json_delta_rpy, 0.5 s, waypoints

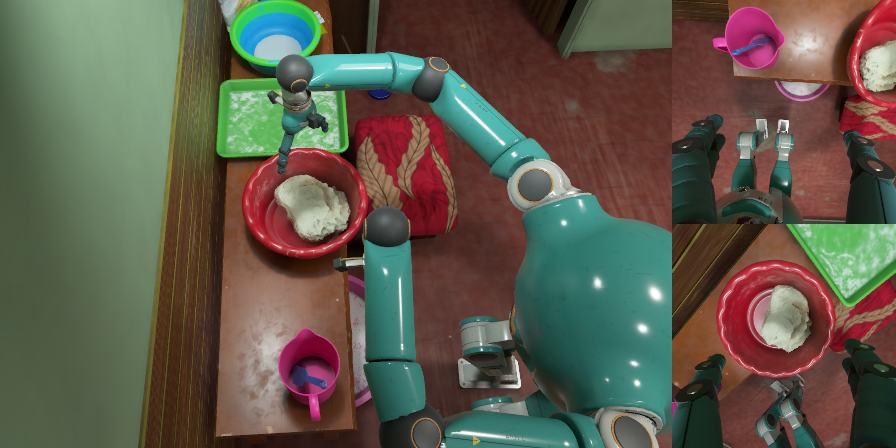R 568 -463 314, -1 1 -100, -64 -77 0, 126, tips 0 -75 146, 12 74 147, -12 74 147. L 431 -87 370, 0 0 -100, 0 -100 0, 126, tips 0 75 145, 12 -74 147, -12 -74 147. Camera 530 312 1382, -2 -47 -88, -100 5 0

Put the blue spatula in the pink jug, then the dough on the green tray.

{"right": {"position": {"x": 1.3, "y": -0.4, "z": -74.1}, "rotation": {"roll": -0.1, "pitch": 0.4, "yaw": 0.0}, "index": {"index_x": 0.0, "index_y": -0.1, "index_z": 0.1}, "middle": {"middle_x": 0.0, "middle_y": 0.7, "middle_z": 0.2}}, "left": {"position": {"x": 1.3, "y": 0.4, "z": -72.6}, "rotation": {"roll": -0.1, "pitch": 0.5, "yaw": 0.0}}}
